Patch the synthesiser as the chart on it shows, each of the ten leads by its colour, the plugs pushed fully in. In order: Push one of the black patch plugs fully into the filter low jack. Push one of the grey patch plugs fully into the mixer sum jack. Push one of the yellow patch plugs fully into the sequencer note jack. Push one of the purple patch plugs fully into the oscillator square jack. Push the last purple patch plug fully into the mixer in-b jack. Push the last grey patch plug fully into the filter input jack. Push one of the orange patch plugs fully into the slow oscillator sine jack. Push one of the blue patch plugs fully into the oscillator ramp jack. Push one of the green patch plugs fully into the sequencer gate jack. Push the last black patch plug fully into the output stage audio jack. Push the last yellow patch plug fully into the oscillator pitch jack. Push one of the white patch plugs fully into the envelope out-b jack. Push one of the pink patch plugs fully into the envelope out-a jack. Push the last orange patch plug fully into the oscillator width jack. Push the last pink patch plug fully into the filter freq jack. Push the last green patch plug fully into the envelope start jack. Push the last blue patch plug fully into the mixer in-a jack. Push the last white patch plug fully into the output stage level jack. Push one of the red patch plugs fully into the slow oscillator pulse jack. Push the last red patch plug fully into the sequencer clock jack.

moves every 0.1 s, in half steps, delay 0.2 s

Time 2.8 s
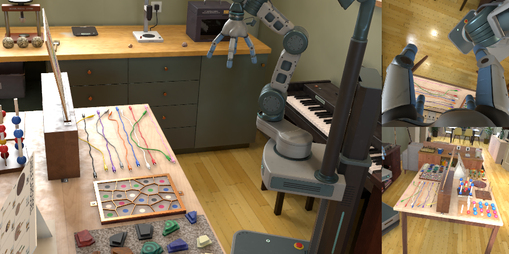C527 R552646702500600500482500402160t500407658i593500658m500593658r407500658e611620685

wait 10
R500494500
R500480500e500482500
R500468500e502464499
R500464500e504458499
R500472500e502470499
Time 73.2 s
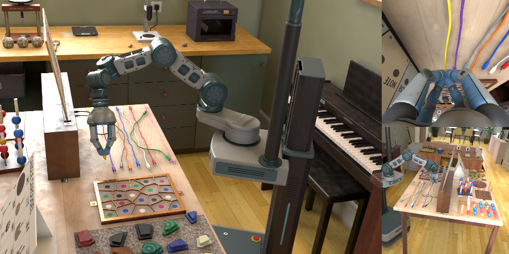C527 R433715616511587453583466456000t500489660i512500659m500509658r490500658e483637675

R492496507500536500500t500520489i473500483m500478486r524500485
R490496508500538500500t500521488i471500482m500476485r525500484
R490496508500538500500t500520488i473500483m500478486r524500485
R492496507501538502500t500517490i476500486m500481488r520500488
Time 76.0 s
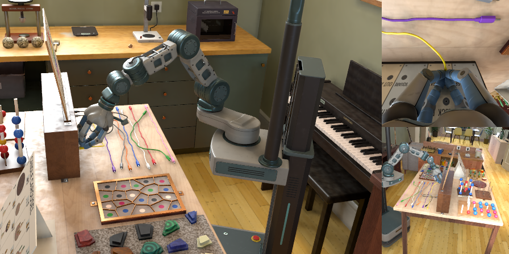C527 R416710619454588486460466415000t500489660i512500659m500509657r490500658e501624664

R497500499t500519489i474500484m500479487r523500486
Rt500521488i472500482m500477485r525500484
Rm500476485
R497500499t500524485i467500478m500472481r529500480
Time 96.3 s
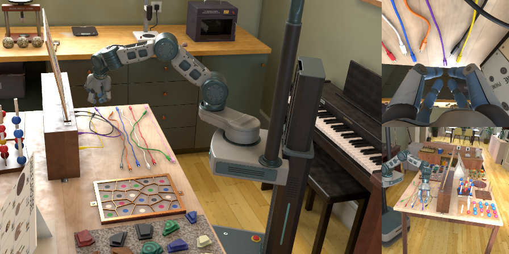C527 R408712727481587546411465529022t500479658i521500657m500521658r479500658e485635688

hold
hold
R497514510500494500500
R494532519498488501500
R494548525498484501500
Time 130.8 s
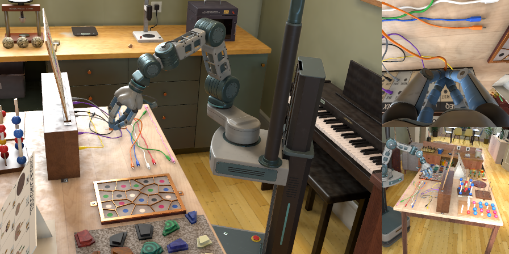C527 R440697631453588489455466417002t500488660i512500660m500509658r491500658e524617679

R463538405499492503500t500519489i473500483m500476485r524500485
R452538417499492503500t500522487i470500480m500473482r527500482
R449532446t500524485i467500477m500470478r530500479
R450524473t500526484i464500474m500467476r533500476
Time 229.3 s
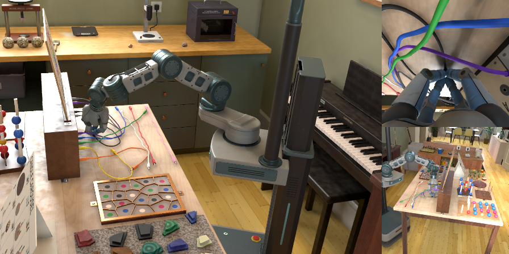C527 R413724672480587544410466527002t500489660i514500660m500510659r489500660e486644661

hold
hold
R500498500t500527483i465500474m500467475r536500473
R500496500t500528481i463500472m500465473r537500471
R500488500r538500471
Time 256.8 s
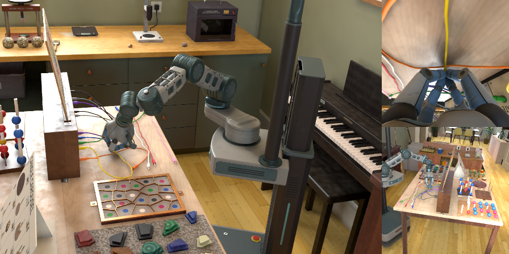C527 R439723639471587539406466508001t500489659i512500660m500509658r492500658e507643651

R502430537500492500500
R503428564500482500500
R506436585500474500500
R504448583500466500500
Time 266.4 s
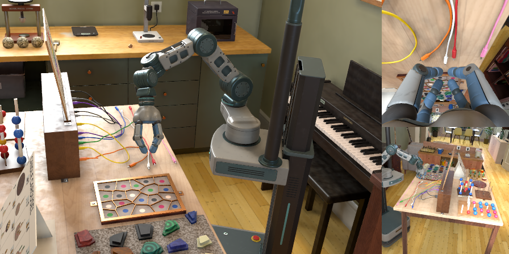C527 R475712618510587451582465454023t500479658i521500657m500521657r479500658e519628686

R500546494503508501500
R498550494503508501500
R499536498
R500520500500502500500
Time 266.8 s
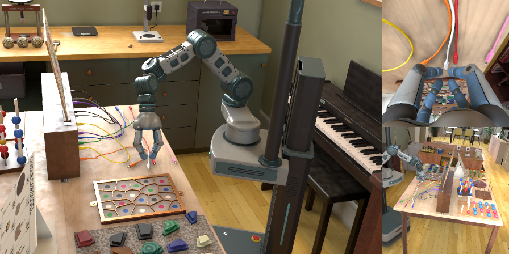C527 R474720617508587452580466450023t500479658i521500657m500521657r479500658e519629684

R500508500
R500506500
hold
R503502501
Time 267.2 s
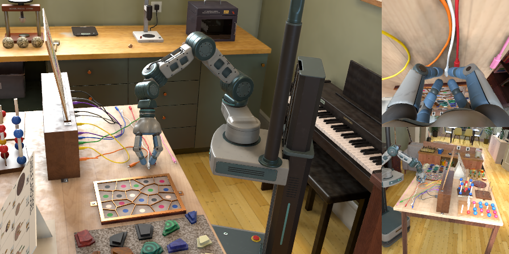C527 R474724616507587452579466449023t500479658i521500657m500521657r479500658e518631683

R504502501
hold
hold
Ri502500501
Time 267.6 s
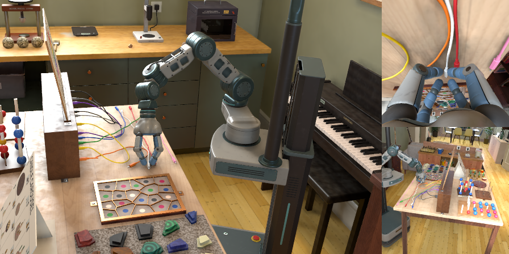C527 R475724616507587452579466449023t500479658i520500657m500521657r479500658e518631683

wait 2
Rt500505500i496500501m500495500r506500500
R502500499
R501498497t500505500i495500500m500495500r506500500
Rt500505500i494500500m500495500r506500500
R500500500500498500500t500505500i494500500m500495500r506500500
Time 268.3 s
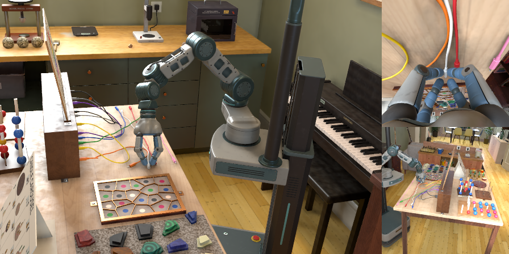C527 R475725616507587452579466449016t500483658i518500658m500518658r483500658e519631683

R500500500t500506500i494500500m500495500r506500500
Rt500506499i493500499m500495500r506500499
Rt500507499i492500499m500494500r506500499
Rt500503498m500493499
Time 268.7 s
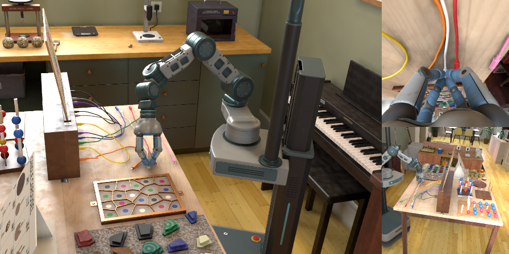C527 R475724616507587452579466450006t500487659i513500659m500513658r489500659e518631683

Rt500508496i489500494m500491495r510500495
Rt500514492i480500487m500483489r519500488
Rt500520488i473500481m500475482r527500481
Rr526500482
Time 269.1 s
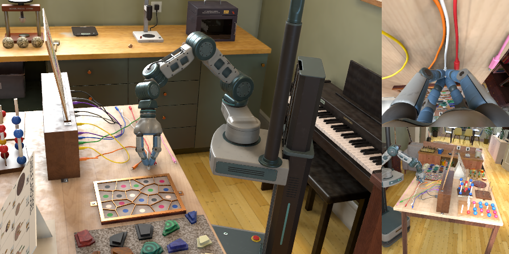C527 R475724616507587452579466450004t500487659i512500660m500511659r490500660e518631683

Rt500517490i477500485m500481487r521500486
Rt500511494i484500491m500488493r514500492
Ri486500492m500489494r512500493
hold
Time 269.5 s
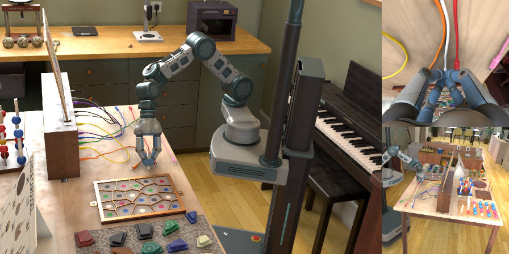C527 R475724616507587452579466450002t500488659i511500659m500510657r492500658e518631683

Rt500513493i482500490m500486492r516500491
Rt500514492i480500488m500483490r518500489
hold
R500498500
hold
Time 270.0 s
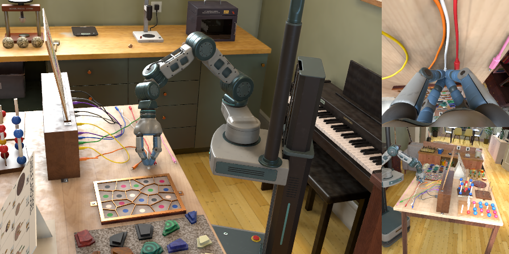C527 R475724616507587452579466450003t500488659i512500659m500510657r491500658e518631683

R500498500
R500496500
R500486500
R499474503500502500500
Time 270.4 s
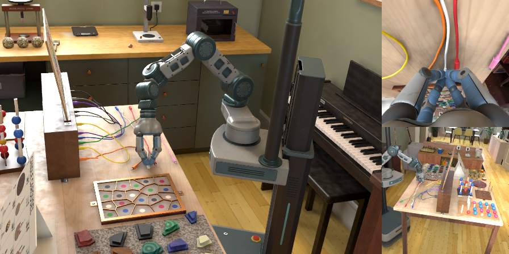C527 R475724616507587452579466450003t500488659i512500659m500510657r491500658e518631683

R495456504500508500500
R493440509500518500500
R490430514500528500500
R487428517500536500500t500515492i479500488m500483490r519500489
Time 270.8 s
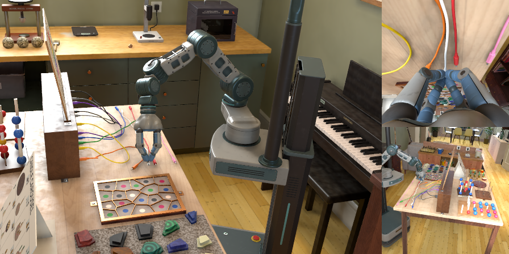C527 R475719616506587452578466448003t500488659i512500659m500510657r491500658e520629684

R484434520500538500500t500517490i476500485m500479487r522500486e546478518
R481442524500540500500t500519489i472500482m500476484r526500483
R478450529500540500500t500517491i477500486m500480488r521500487
R476458534499538498500t500516491m500481488r520500487
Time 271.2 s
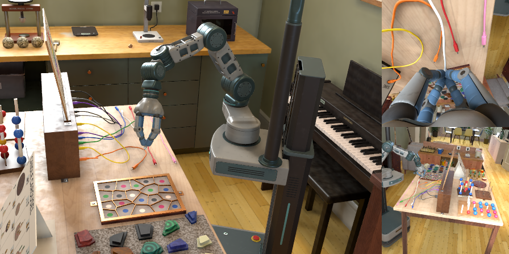C527 R472704620494587452563466431003t500488659i512500659m500510657r491500658e530622688

R472466541500538500500t500518490i474500484m500478486r524500485
R470472547500540500500t500515492i478500487m500482489r519500488
R469476551500540500500t500514492i480500488m500484490r518500489
R464480555502540499500t500516491i478500486m500481488r520500487
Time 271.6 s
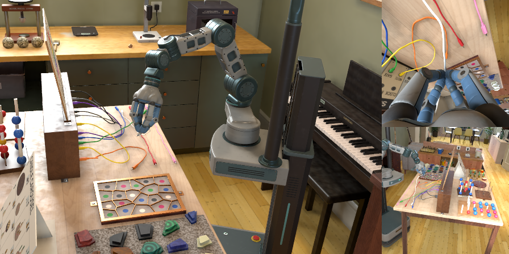C527 R466695628481587455541465415003t500488659i512500659m500510657r492500658e537619692

R462486560502538499500t500514492i480500488m500484490r518500489
R458490563500538500500
R455494566500540500500
R449498566501540502500
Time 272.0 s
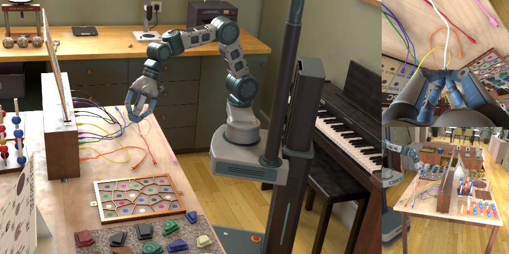C527 R458690639469587463514466407003t500488659i512500659m500510657r491500658e541617694

R437506569501538502500t500515492i479500488m500483490r519500489
R424516569500536500500r518500489e462522501
R415530561502530499500
R411540550502522499500t500517490i476500485m500479487r522500486
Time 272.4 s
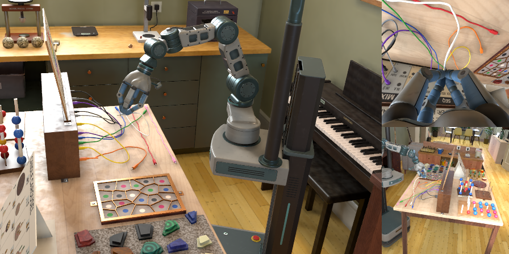C527 R447690654459587473487465407003t500488658i512500659m500510657r491500658e539618696

R406548539501514502500t500519489i472500482m500476485r525500483
R405554531501510502500t500522487i469500479m500473482r528500480
R405556520501506502500t500524485i466500476m500470479r531500477
R410554508501504502500t500526483i463500472m500467475r534500473
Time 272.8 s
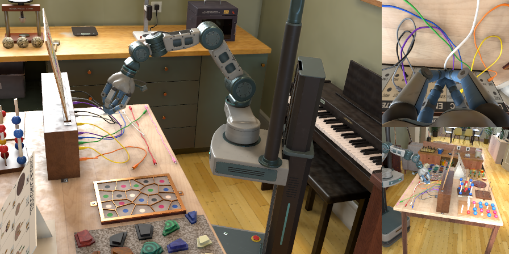C527 R428698666456588481471466411003t500488658i511500659m500510657r492500658e525624695

R427542496
R447526487
R466510488e470526492
R480504492i464500473m500468476r533500475
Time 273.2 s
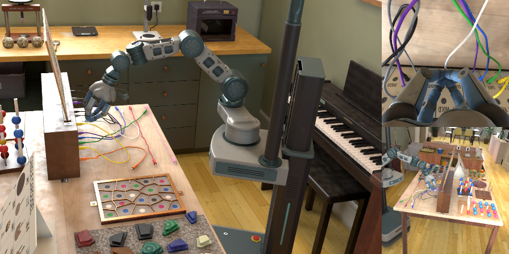C527 R410709668456588482468466412002t500488658i511500659m500509657r492500657e507634694

Rt500520488i471500480m500475483r526500482
Rt500515492i479500488m500483490r518500489
Rt500514493i480500489m500484491r517500490
hold
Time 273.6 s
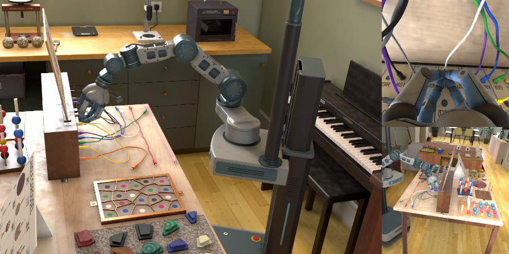C527 R405710667455588482468466412002t500488658i511500659m500509657r492500658e503637693

R500500500i480500488
R496500499500502500500
R493500498498504501500
R492500496
R490500497
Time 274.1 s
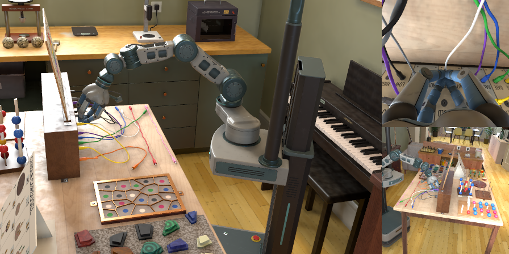C527 R404710667455587483468466412003t500488659i511500659m500510657r491500658e503637693

R490500497
R491500499
hold
hold
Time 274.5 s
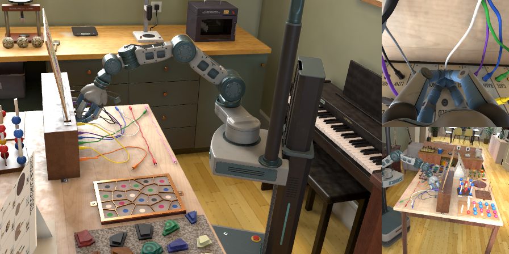C527 R403710666454587482467465412003t500488659i511500659m500510657r491500658e501638692

hold
R497498499t500517491i477500486m500480488r521500487
Rt500517490i476500485m500479487r522500486
R497500499t500519489i473500483m500477485r524500484
R497500499t500517490i476500485m500479487r522500486
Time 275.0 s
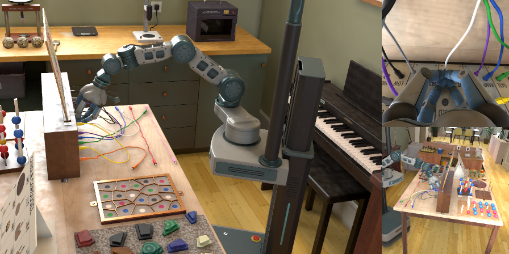C527 R402710666454587482467465412003t500488659i511500659m500510657r491500658e501638692

R496500499501500502500
R495500498499500504500
R495500498498500507500
R496500499493500517500t500520488i471500481m500475483r526500482
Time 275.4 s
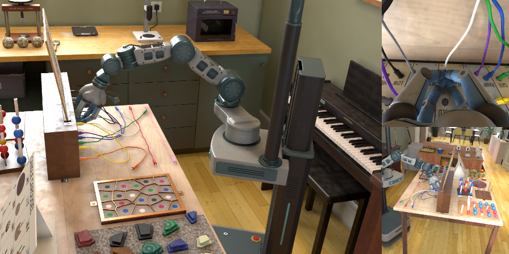C527 R401710666454587483467465412003t500488659i511500659m500510657r492500658e500638692

R496500499489500529500t500523486i467500477m500471480r530500478
R497500499487500536500t500526483i464500473m500468476r534500474
R495500498487500534500t500528481i460500468m500464472r537500470
R491500499491500524500t500531478i457500463m500461467r540500465
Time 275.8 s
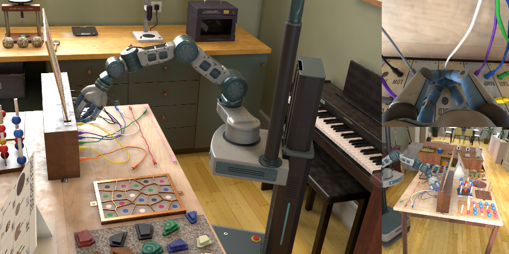C527 R401710665444580479471458414002t500488659i511500659m500510657r492500658e505638693

R486498496t500532476i456500461m500460465r541500463
R481496494500500500500t500532477
R479496495502500495500
R479496495501498497500
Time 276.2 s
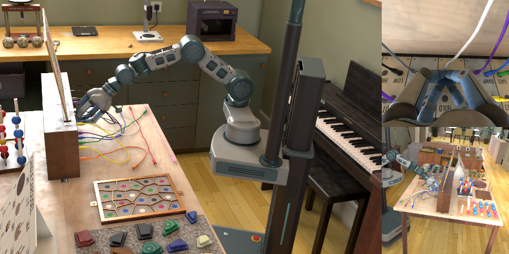C527 R401711666433570475478449417002t500488658i511500659m500509657r492500657e510638695

hold
hold
R491498499i456500462m500461466r540500464
R501500502t500523484i467500474m500471477r530500476
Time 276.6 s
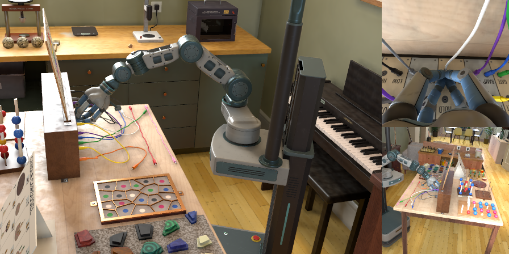C527 R400710665437574476476452416002t500488658i511500659m500509657r492500657e508638695

R501500502t500505494i489500491m500493493r507500492
R503500501t500493499i507500498m500510500r489500500
R508498504t500491500i510500499m500511501r488500501
R515496506t500491501i511500500
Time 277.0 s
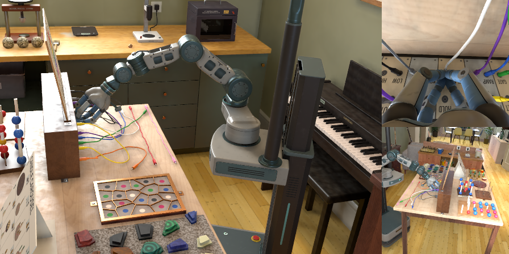C527 R400710665435572475477451416003t500487658i512500658m500510656r492500657e509638695

R523488507t500495501i507500501r494500501
R535478509t500499500i502500500
R557460512500496500500t500501500i499500500
R576446512501492497500
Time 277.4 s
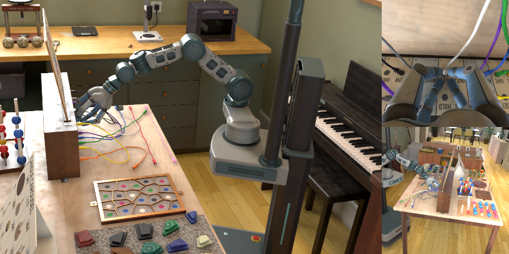C527 R403709666435572475478451416023t500478658i522500657m500520657r480500658e512636696

R586456498502480495500
R586476481502468495500e558476516
R581494470502462493500e539486514
R574502468504460492500e523492511
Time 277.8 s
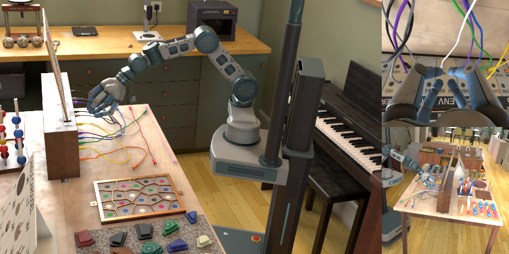C527 R418700668437573472483452414023t500479658i521500657m500521657r479500658e525628698

R569506467504460494500e518494509
R569506467504460494500
R571504467504460494500
R569506467504460494500
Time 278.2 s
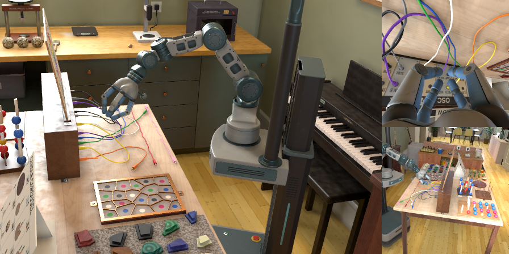C527 R434700661450576458505454411023t500479658i521500657m500521657r479500658e532625701

R571508467504460494500
R571506467504460494500
R569506467505460496500
R569508467505460496500
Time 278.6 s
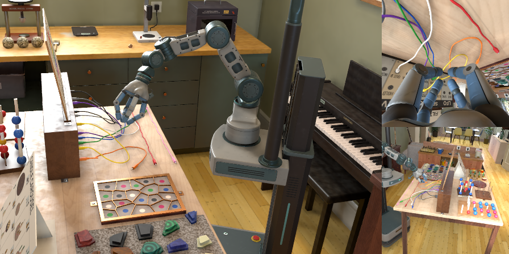C527 R450701654466579449529457414023t500479658i521500657m500521657r479500658e535624701

R571508467505462496500
R571510467506462498500
R569512467506462498500e509502488
R568512466506462498500
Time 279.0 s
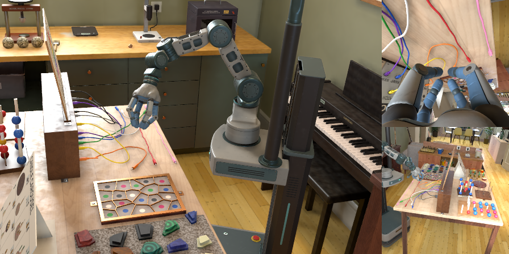C527 R465702647483581445551459424023t500479658i521500657m500521657r479500658e537622700

R569514467506462498500
R571514467506460500500
R572516464506462500500
R570518463506464500500
